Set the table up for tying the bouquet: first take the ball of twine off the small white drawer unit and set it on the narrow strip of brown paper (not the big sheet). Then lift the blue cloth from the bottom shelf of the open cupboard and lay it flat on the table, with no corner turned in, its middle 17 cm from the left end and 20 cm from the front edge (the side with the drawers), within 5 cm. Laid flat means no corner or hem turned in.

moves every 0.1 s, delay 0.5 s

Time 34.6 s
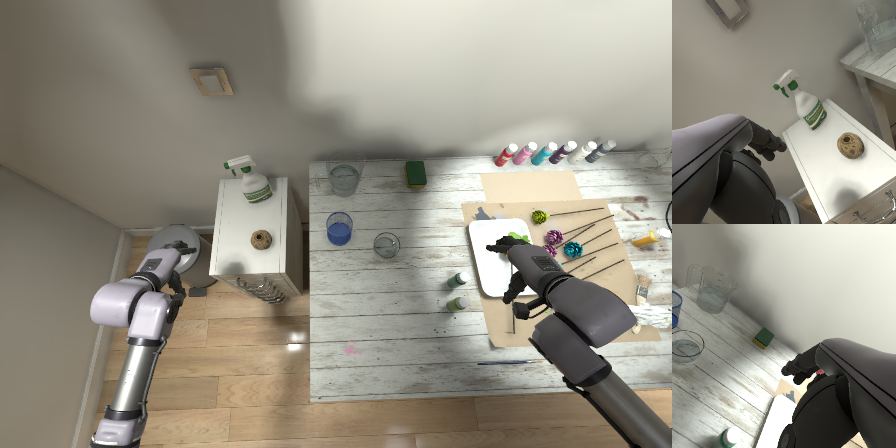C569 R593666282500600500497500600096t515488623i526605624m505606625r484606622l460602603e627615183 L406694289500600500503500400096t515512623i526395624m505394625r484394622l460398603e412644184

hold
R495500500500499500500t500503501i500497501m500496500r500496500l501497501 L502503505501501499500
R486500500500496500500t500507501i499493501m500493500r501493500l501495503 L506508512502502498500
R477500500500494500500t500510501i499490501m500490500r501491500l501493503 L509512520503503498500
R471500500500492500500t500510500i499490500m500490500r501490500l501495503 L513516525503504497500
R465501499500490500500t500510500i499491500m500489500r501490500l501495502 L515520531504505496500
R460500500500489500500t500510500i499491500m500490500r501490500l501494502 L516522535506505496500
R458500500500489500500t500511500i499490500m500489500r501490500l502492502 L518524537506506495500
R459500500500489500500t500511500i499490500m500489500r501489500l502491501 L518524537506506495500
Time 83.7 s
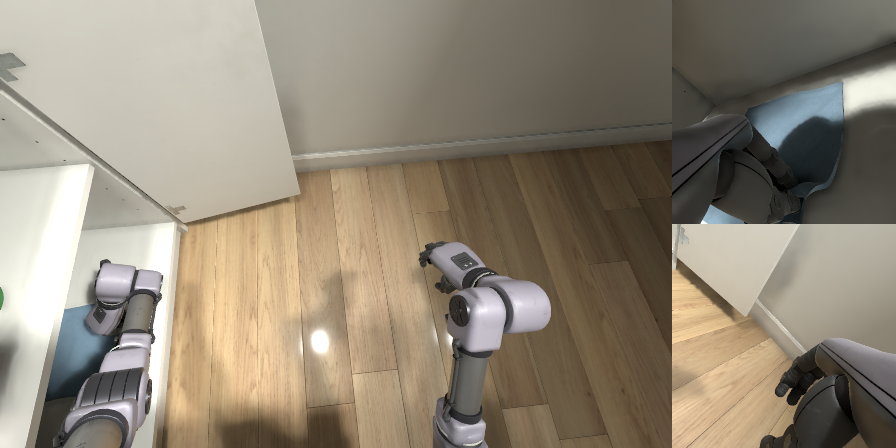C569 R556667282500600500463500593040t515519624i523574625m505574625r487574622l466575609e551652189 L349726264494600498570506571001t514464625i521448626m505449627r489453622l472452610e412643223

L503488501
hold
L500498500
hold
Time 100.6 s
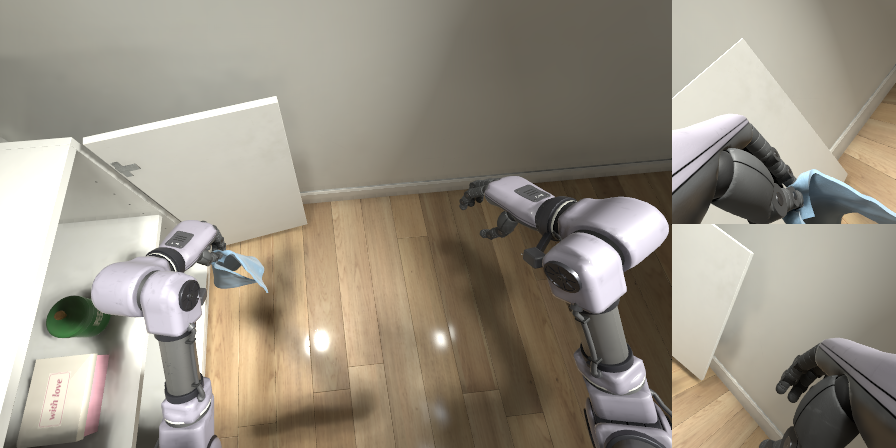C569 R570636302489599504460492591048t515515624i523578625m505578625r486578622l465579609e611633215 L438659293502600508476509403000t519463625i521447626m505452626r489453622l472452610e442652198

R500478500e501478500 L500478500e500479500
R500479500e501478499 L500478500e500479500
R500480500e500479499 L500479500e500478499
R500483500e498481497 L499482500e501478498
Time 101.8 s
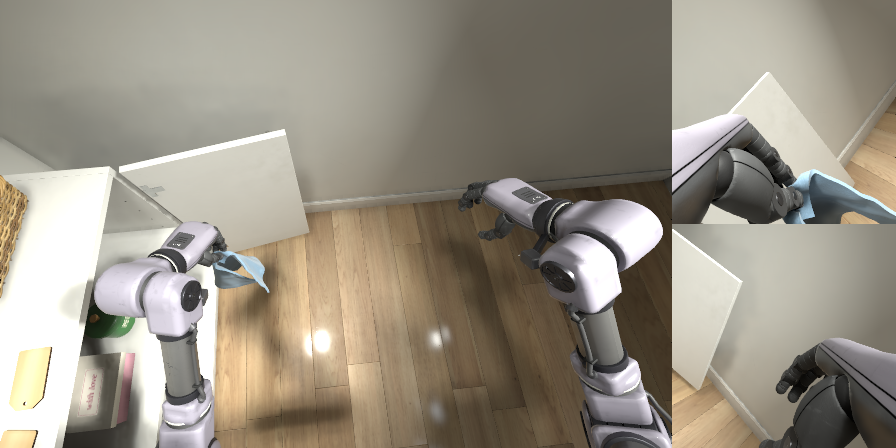C569 R570638302489599504460492591048t515515624i523578625m505578625r486578622l465579609e610635214 L438661293502600508476509403000t519463625i521447626m505452626r489453622l472452610e442653197

hold
hold
hold
B500497500
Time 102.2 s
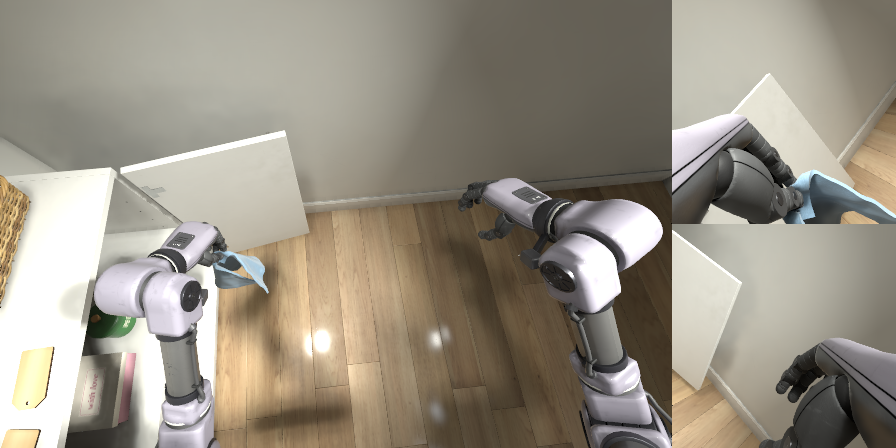C569 R570637302489599504460492591048t515515624i523578625m505578625r486578622l465579609e610636214 L438660293502600508476509403000t519463625i521447626m505452626r489453622l472452610e441653197

B500489500
B501477500
B502466501
B503457501
B503448501
B503442500
B504436500
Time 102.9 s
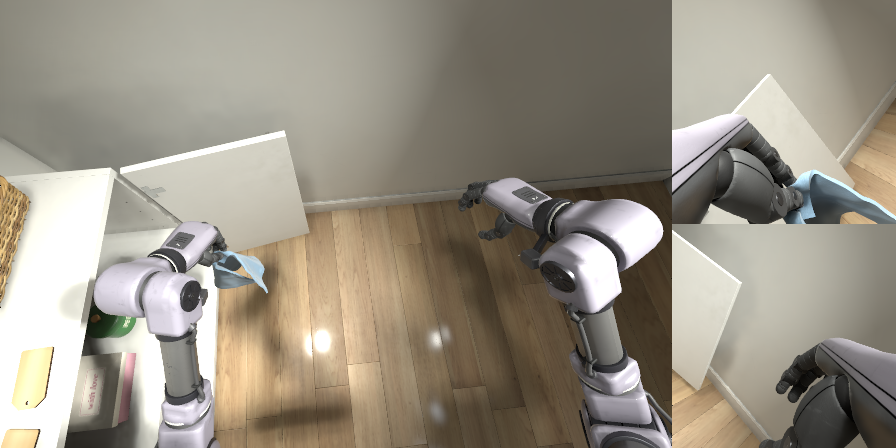C569 R570638302489599504460492591048t515515624i523578625m505578625r486578622l465579609e612636214 L438660293502600508476509403000t519463625i521447626m505452626r489453622l472452610e443653197

B504432500
B504429501
B504430501
B504432501
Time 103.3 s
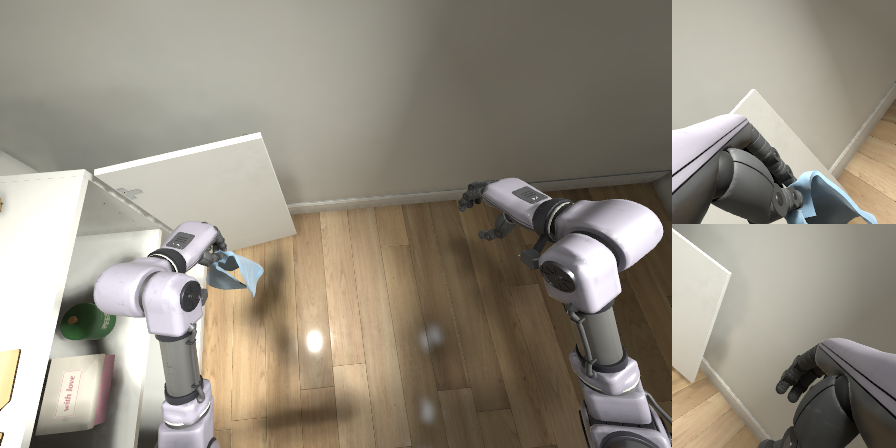C569 R570637302489599504460492591048t515515624i523578625m505578625r486578622l465579609e613636214 L438660293502600508476509403000t519463625i521447626m505452626r489453622l472452610e445653197

B504436501
B504441501
B503447500
B502454500
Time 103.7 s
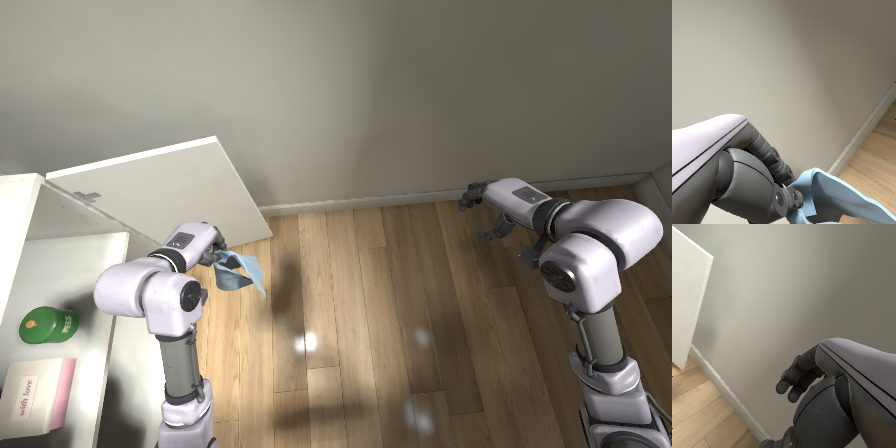C569 R570637302489599504460492591048t515515624i523578625m505578625r486578622l465579609e614636215 L438660293502600508476509403000t519463625i521447626m505452626r489453622l472452610e445653197

B502463500
B502473500
B501483500
B499493501
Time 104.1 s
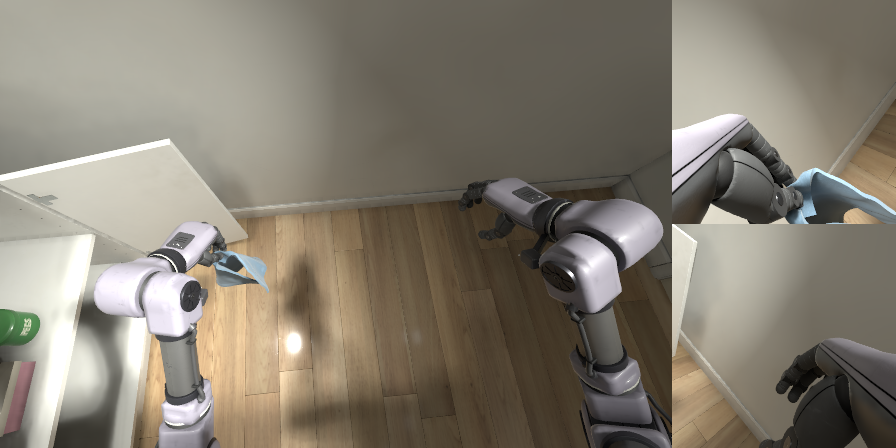C569 R570637302489599504460492591048t515515624i523578625m505578625r486578622l465579609e613636214 L438660293502600508476509403000t519463625i521447626m505452626r489453622l472452610e444653197

B493492502
B484483503
B473470505
L506502497500500500500 B466461506
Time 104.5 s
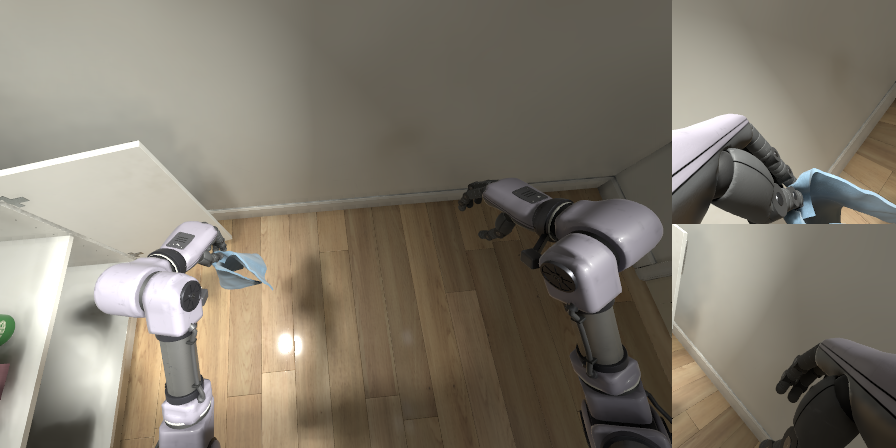C569 R570637302489599504460492591048t515515624i523578625m505578625r486578622l465579609e611636214 L439660293502600508476509403000t519463625i521447626m505452626r489453622l472452610e442653197

B461455507
B461456507
B463458507
B470465506
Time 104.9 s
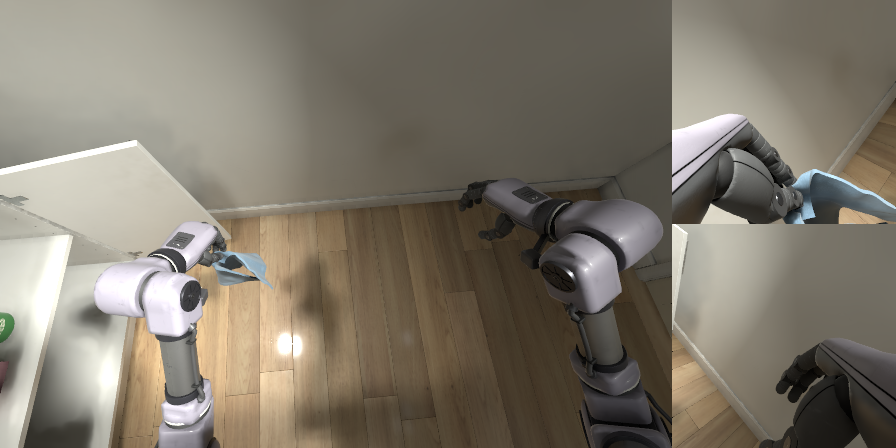C569 R569638302488599504460491591048t515515624i523578625m505578625r486578622l465579609e612636213 L438660294502600508475509403000t519463625i521447626m505452626r489453622l472452610e444653195

B477474504
B487486503
B494496503
B492500506
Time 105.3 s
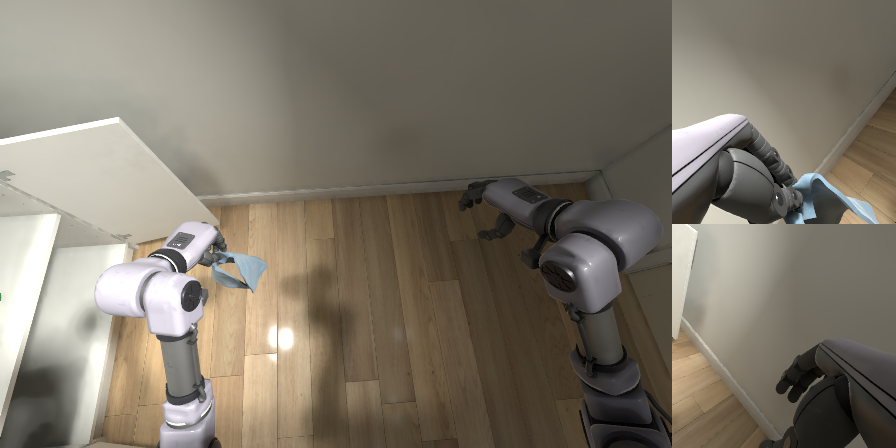C569 R570637302489599504460492591048t515515624i523578625m505578625r486578622l465579609e612636213 L438660293502600508476509403000t519463625i521447626m505452626r489453622l472452610e444653195

B481500512
R501501497500500500500 B469499520
B458498527
B449497533
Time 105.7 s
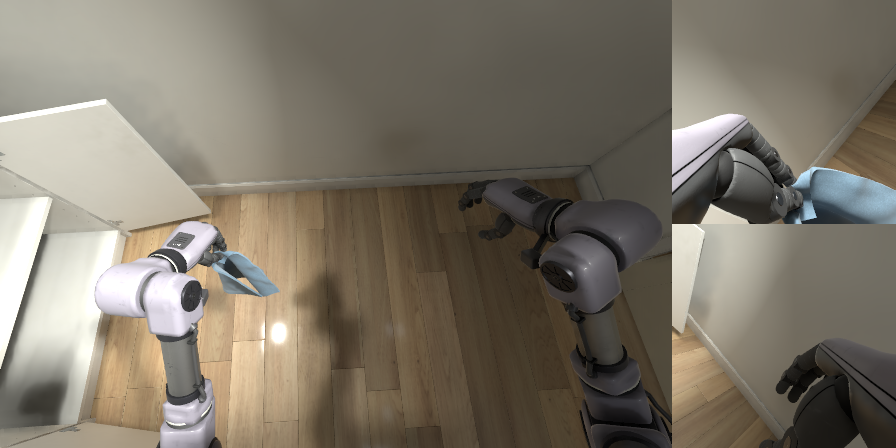C570 R570637302489599504460492591048t515515624i523578625m505578625r486578622l465579609e610635215 L439660293502600508476509403000t519463625i521447626m505452626r489453622l472452610e442653197

B441497538
B436496542
B433496543
B430495545
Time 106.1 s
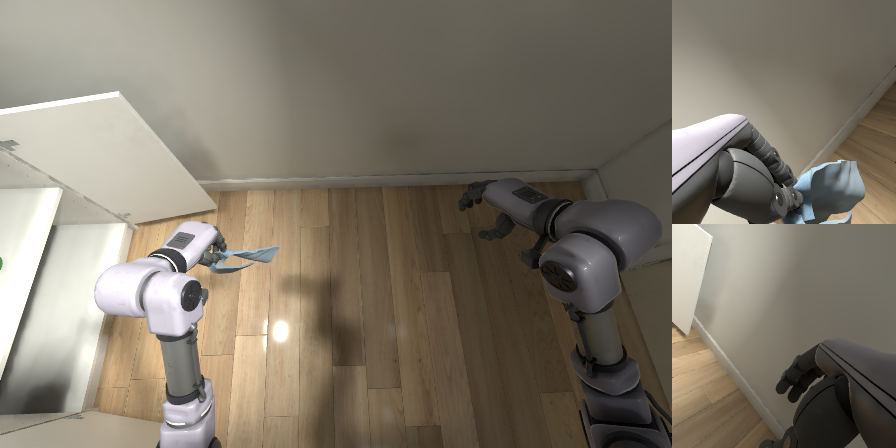C569 R570637302489599504460492591048t515515624i523578625m505578625r486578622l465579609e610636213 L438660293502600508476509403000t519463625i521447626m505452626r489453622l472452610e442653194

B431495545
B431495546
B436496542
B440497539
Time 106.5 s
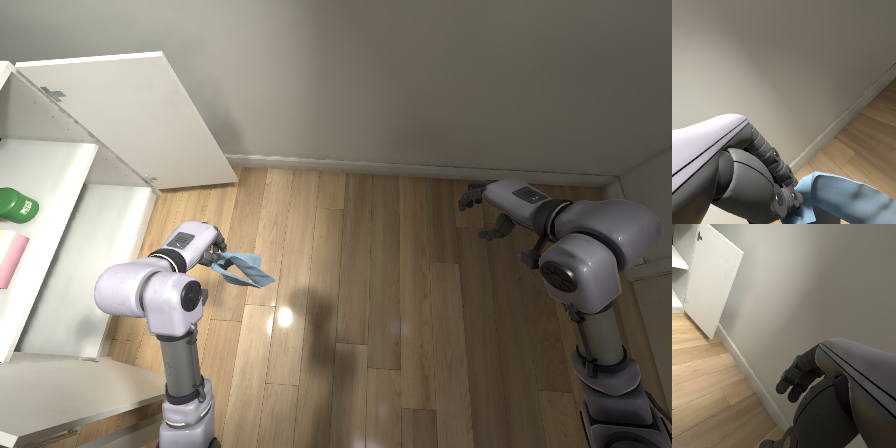C569 R570638302489599504460492591048t515515624i523578625m505578625r486578622l465579609e610636212 L438660293502600508476509403000t518463625i521447626m505452626r489453622l472452610e442653192

B445497536
B453497531
B463498524
B474499517
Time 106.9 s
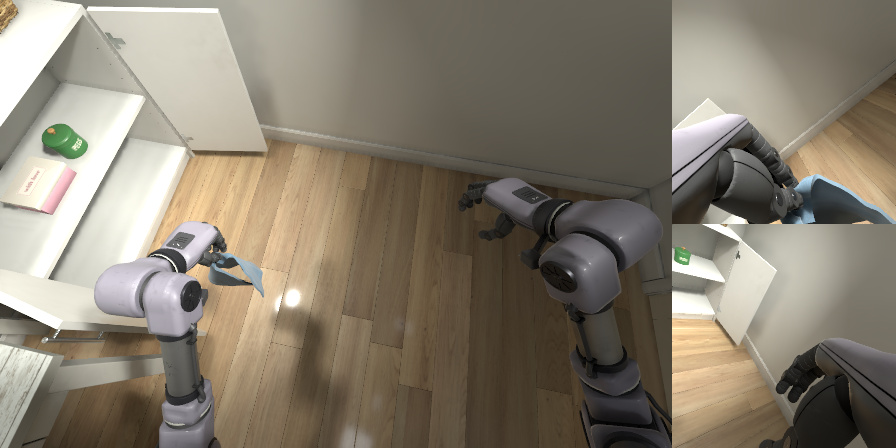C570 R570638302489599504460492591048t515515624i523578625m505578625r486578622l465579609e610636213 L438660293502600508476509403000t518463625i521447626m505452626r489453622l472452610e442653193

B484500511
B493501505
B494504505
B488508512
